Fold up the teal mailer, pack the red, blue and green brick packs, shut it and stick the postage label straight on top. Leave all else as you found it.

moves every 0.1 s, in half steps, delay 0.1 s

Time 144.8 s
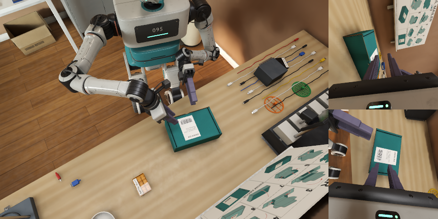C563 R511696335549587501532483407030e411659361 L536703359519512403504401488031e573734465

done
